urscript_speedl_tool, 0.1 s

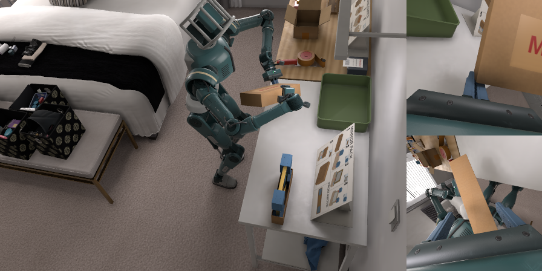R 167 1350 1231, -16 64 75, -15 74 -66, 95. L 176 1542 1462, 24 57 -79, -75 -40 -52, 2. Base. Camera 2491, -13 78 61, 99 17 0

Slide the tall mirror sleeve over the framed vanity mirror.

speedl(in_tool([0.006, -0.047, 0.110, 0.00, -0.24, -0.31]), a=5) # right
rq_move(34) # right
speedl(in_tool([0.013, -0.003, -0.003, -0.11, 0.09, 0.04]), a=5) # left
rq_move(255) # left
set_base([0.000, 0.000, 0.00])
